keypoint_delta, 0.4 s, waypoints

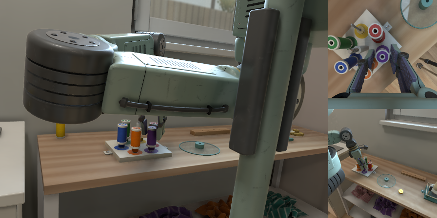R -16 202 735, 9 95 29, 95 0 -30, 37. Base. Camera 280, 2 18 98, 100 -9 0

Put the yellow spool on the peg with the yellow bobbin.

R500481500496501501504501499 B500500500
